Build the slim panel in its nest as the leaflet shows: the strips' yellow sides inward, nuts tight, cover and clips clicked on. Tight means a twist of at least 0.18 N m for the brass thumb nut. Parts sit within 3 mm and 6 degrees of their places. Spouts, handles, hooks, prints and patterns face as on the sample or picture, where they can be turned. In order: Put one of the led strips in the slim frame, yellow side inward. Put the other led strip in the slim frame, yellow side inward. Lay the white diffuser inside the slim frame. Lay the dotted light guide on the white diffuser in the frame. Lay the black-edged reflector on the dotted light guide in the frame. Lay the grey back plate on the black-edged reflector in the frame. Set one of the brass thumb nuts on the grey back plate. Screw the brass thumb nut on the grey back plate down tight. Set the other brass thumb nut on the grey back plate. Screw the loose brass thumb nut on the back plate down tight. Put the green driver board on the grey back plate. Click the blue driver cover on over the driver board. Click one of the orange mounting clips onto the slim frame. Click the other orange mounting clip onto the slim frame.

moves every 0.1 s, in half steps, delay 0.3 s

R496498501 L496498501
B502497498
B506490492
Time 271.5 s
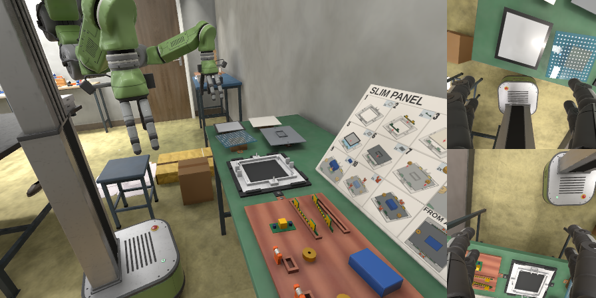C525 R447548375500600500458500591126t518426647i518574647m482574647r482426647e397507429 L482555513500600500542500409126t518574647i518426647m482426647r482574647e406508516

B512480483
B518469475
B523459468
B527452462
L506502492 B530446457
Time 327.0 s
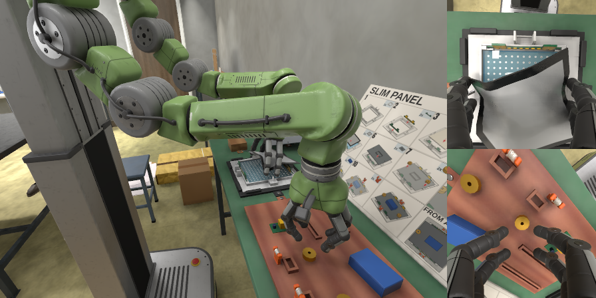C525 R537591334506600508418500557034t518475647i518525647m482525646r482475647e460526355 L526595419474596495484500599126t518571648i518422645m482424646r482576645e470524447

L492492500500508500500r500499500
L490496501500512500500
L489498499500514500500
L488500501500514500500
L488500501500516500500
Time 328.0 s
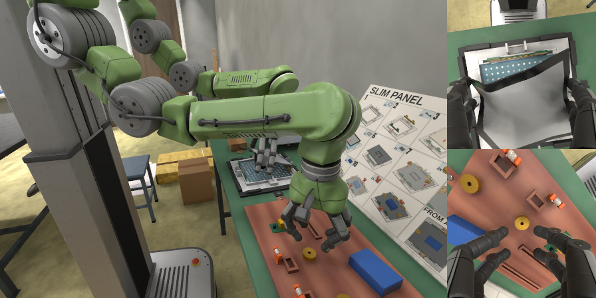C525 R537591334506600508418500557034t518475647i518525647m482525646r482475647e460526355 L523592418473596500501500600126t518572648i518422645m482424646r482576645e468525447

L492500502
hold
L498498501
hold
hold
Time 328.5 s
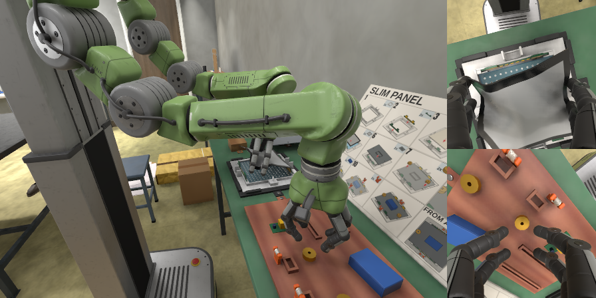C525 R537591334506600508418500557034t518475647i518525647m482525646r482475647e460526355 L521592418473596503511500599126t518572648i518422645m482424646r482576646e466525446

L497502503499502496500
L497506503497502490500
L494510502499500488500
L494510502499498488500
L495510504499500488500
L497510503499500488500
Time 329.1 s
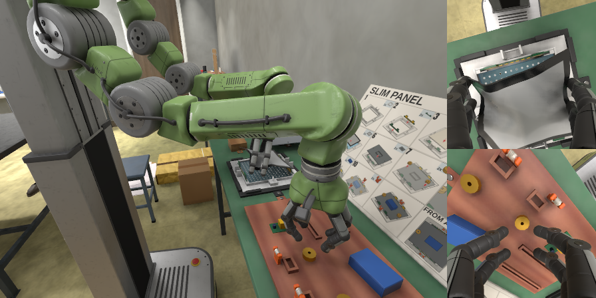C525 R537591334506600508418500557034t518475647i518525647m482525646r482475647e460526355 L521593418478597502512501599126t518572648i518422645m482424646r482576646e464526447

L497510503499500490500
L497510503499500490500
L495510504499500488500
L494510502499500488500
hold
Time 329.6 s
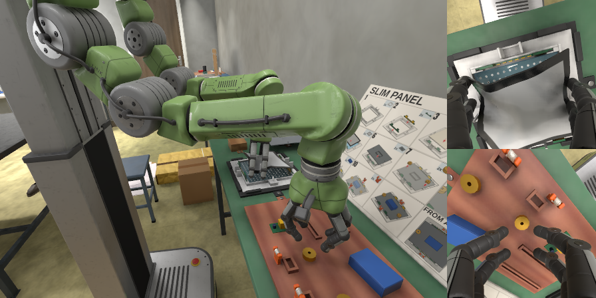C525 R537591334506600508418500557034t518475647i518525647m482525646r482475647e460526355 L520596418488599501511500599126t518572648i518422645m482424646r482576646e458530449

hold
L501498502
hold
hold
hold
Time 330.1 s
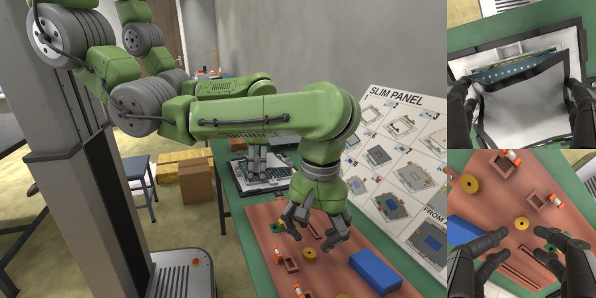C525 R537591334506600508418500557034t518475647i518525647m482525646r482475647e460526355 L520598418494600501511500599126t518572648i518422645m482424646r482576646e454531451

hold
L497500503
hold
hold
L499498502
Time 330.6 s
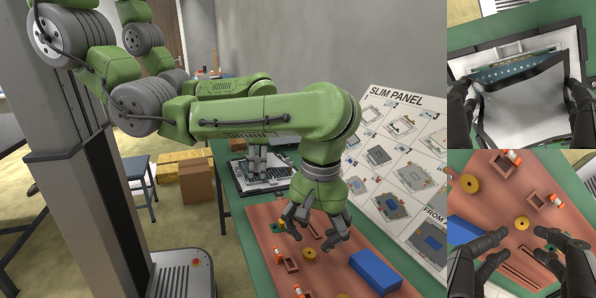C525 R537591334506600508418500557034t518475647i518525647m482525646r482475647e460526355 L520598419494600501511500599126t518572648i518422645m482424646r482576646e454531451

Lr500500501
Lt500511495i500495497m500496498r500508496
Lt500517492r500507497
Lt500519489i500496498
Lt500505496r500504497
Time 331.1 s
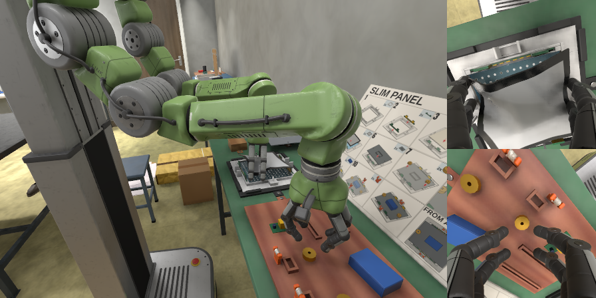C525 R537591334506600508418500557034t518475647i518525647m482525646r482475647e460526355 L520598419494600501511500599126t518572647i518422645m482424646r482577646e454531451

Lt500494503r500500499
Lt500490506r500499500
Lt500494504r500498501
hold
Lr500499501
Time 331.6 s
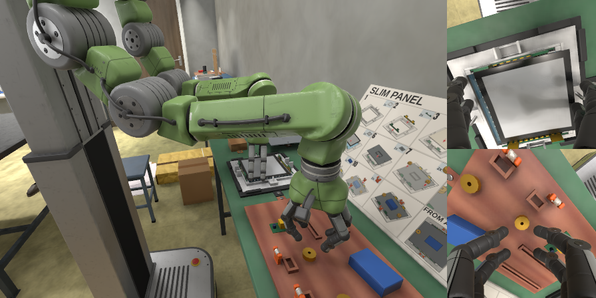C525 R537591334506600508418500557034t518475647i518525647m482525646r482475647e460526355 L520598419494600501511500599126t518585641i518417643m482420644r482583642e454531451

hold
Lt500501500
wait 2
L502486499499500496500
L506472498498500494500
L515468496500500494500
L522470491500500494500
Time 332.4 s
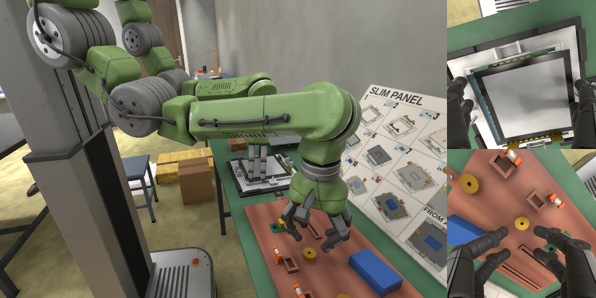C525 R537591334506600508418500557034t518475647i518525647m482525646r482475647e460526355 L520598419494600501511500599126t518582643i518417643m482420644r482582643e454531451

L526474490498500494500
L522482491499500496500
L515490496
L504496499499500498500
hold
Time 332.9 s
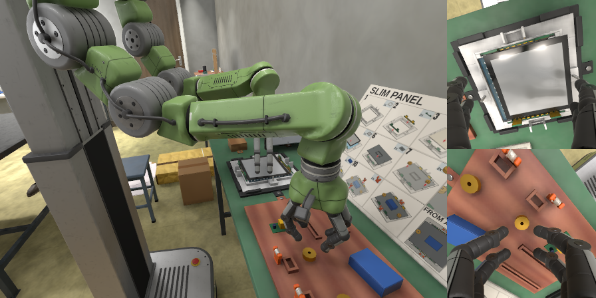C525 R537591334506600508418500557034t518475647i518525647m482525646r482475647e460526355 L526590417499600500512500599126t518582643i518417643m482420644r482582643e455530450

hold
Lt500499500i500501500
Lt500484507i500509505m500507504r500492504
Lt500450514i500532512m500530511r500469512
Lt500420507i500555514m500553513r500447514
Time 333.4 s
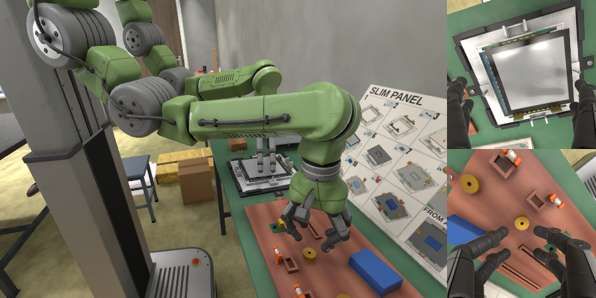C525 R537591334506600508418500557034t518475647i518525647m482525646r482475647e460526355 L527590416500600500512500599126t518582643i518417643m482420644r482582643e457530449

Lt500404485i500561508m500560508r500438508
Lt500424473r500455502
hold
Lt500484490i500508499m500507499r500495499
Lt498492494i500519497m500507496r500496497
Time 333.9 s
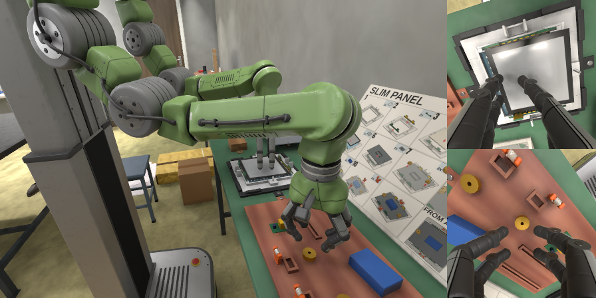C525 R537591334506600508418500557034t518475647i518525647m482525646r482475647e460526355 L527590416500600500512500599000t518486648i518473657m482473658r482527658e457530449

Lt493503499i500525485m500507486r500492486
Lt487517502i500524466m500507467r500495466
Lt485523502i500519456m500497458r500502460
Lt489520502i500511462m500495466r500504466
Lt495509500i500501479m500494482r500502484
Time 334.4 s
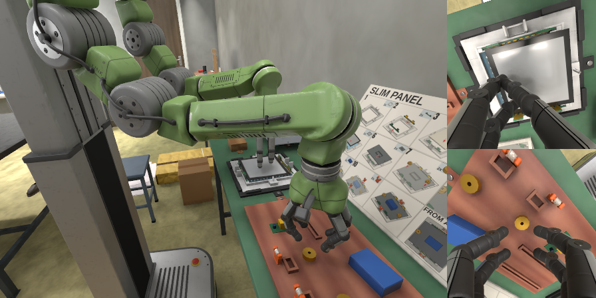C525 R537591334506600508418500557034t518475647i518525647m482525646r482475647e460526355 L527590416500600500512500599000t515480644i518473653m482494648r482507648e457530449

Lt498503500i500496494r500504497
Li500499497m500498498r500502497
L499502502t499500500
L499516502
L497532503t500499500
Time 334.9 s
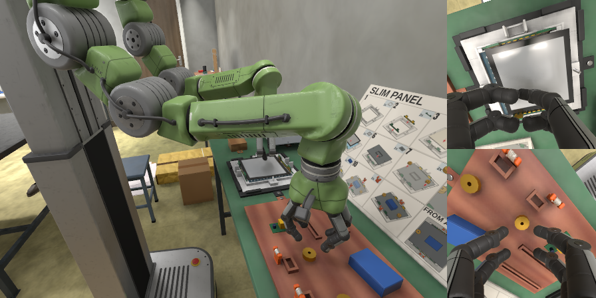C525 R537591334506600508418500557034t518475647i518525647m482525646r482475647e460526355 L527590416500600500512500599000t501501646i518488610m482489609r482511611e457530449

L497536503i500501499
L497532503t500500501
L498524501500500500500t500499500
L498516501t500500501
L499506498
